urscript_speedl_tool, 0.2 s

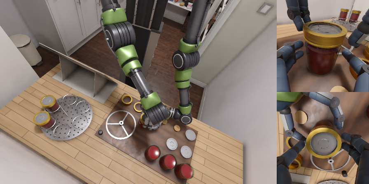R 153 689 282, 0 100 0, -9 0 -100, 77, tips 0 -48 146, 12 47 146, -12 47 147. L 163 737 285, -90 21 -38, -39 0 92, 82, tips 0 50 146, 12 -49 147, -12 -49 147. Base. Camera 800, 13 83 54, 99 -15 0

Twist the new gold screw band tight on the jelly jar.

speedl(in_tool([0.000, 0.000, 0.000, 0.00, 0.00, 0.00]), a=5) # right
rq_move(99) # right
set_thumb([0.000, 0.000, 0.000]) # right
set_index([0.000, 0.000, 0.000]) # right
set_middle([0.000, 0.000, 0.000]) # right
speedl(in_tool([0.001, 0.001, 0.006, 0.00, 0.00, 0.00]), a=5) # left
rq_move(89) # left
set_thumb([0.000, 0.000, 0.000]) # left
set_index([0.000, 0.000, 0.000]) # left
set_middle([0.000, 0.000, 0.000]) # left
set_base([0.000, 0.000, 0.00])
